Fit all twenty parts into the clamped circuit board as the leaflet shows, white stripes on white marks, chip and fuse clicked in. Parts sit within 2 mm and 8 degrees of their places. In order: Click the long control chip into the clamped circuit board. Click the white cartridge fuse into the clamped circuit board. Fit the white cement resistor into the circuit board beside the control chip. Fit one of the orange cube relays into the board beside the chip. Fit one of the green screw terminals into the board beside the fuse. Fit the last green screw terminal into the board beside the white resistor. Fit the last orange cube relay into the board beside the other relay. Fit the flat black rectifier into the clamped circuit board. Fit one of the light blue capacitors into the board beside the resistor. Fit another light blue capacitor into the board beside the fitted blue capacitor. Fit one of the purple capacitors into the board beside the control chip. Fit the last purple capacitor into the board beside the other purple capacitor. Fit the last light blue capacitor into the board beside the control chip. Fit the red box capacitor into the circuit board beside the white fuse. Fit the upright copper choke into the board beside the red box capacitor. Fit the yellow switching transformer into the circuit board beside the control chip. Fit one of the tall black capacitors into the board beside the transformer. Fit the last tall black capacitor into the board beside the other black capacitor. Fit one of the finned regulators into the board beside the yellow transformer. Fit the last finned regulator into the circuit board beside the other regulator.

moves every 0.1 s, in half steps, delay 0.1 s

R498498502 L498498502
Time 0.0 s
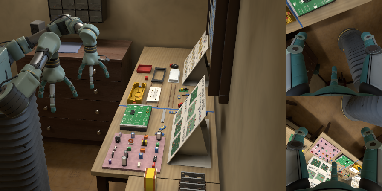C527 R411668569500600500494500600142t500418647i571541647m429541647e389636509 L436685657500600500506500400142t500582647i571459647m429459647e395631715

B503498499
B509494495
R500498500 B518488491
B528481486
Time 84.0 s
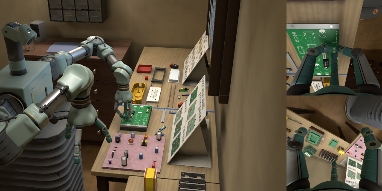C527 R451667489500600500514500599142t500418647i571541647m429541647e404637445 L474736654500600495407498464011t500514646i513493646m489494647e433660711

L496500500500502498500
hold
L496502502
L498504500
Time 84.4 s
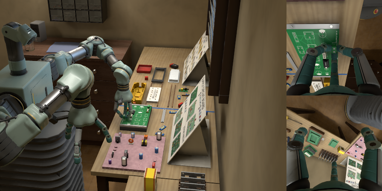C527 R451667489500600500514500599142t500418647i571541647m429541647e404637445 L474736654500600495407499464011t500514646i513493646m489494646e432660712

L498506500
L498506500
L498506500
hold
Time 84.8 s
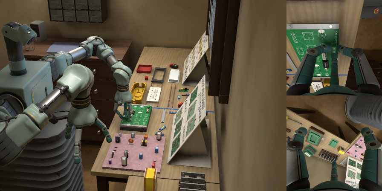C527 R451667489500600500514500599142t500418647i571541647m429541647e404637445 L474738654501600495407499464011t500514646i513493646m489494646e432660712

hold
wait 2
L498500500
L498502500t500497499
Lt500499500i499501500m501500500
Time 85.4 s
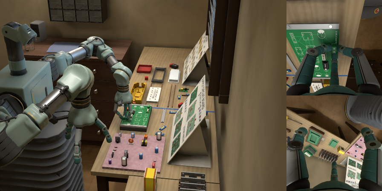C527 R451667489500600500514500599142t500418647i571541647m429541647e404637445 L474738654501600495407499464011t500514646i513493646m489494646e433661711

Lt500501500i501500500m499500500
Lt500502500i502499500m498499500
Lt500502499i502499499m497498500
Li502499500
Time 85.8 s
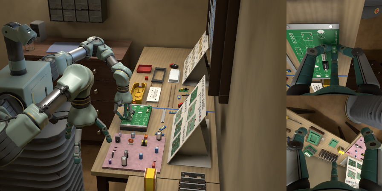C527 R451667489500600500514500599142t500418647i571541647m429541647e404637445 L474739654501600495407499464013t500515647i514492646m488494646e433661711

Lt500501500
Li500500501m497498501
Li499500500
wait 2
L498490500
L498480500m497499502
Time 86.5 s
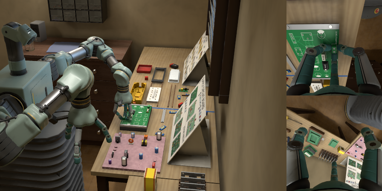C527 R451667489500600500514500599142t500418647i571541647m429541647e404637445 L474739654501600495407499464017t500517646i514491646m486493646e433661711

L500464498m498499501
L504454492t500504500i504498500m496498500
L519460473502500500500
L535472448t500504500e564476454
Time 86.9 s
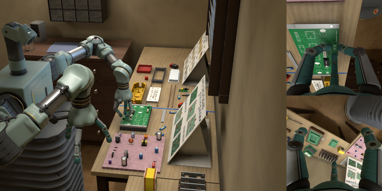C527 R451667489500600500514500599142t500418647i571541647m429541647e404637445 L475733653501600495407499464023t500520646i517490646m482490647e433659711

L560486417m499499500
L578494390504500500500
L591500373504500500500
L595506365504498500500
